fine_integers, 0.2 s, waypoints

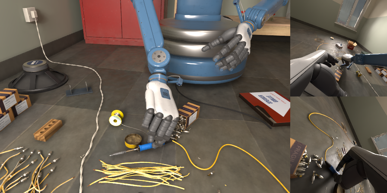R 812 -161 25, 27 -31 -91, 85 52 8, 0, tips 22 53 174, 23 82 175, 9 62 100, -14 58 89, -30 56 80. L 486 31 242, 16 -80 -57, -98 -20 0, 136, tips 21 15 175, 30 -148 177, 6 -149 178, -18 -150 173, -40 -147 146. Camera 1356 -99 480, -87 -14 -46, -17 99 1
81177,-16090,2516,13603,23696,-1858,0,2246,5272,17365,2331,8163,17502,910,6163,10015,-1397,5758,8943,-3040,5650,8044,48580,3123,24237,18318,-14898,9526,13630,2133,1543,17530,2994,-14844,17698,564,-14897,17792,-1780,-14977,17267,-3981,-14704,14585

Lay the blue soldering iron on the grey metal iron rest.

81204,-16000,2545,13609,23692,-1849,479,2146,3972,17665,2131,9263,17802,910,6163,10315,-1397,5758,9243,-3040,5650,8244,48586,3111,24238,18315,-14911,9540,13630,2130,1542,17530,2994,-14843,17699,564,-14896,17792,-1782,-14977,17267,-3982,-14703,14586
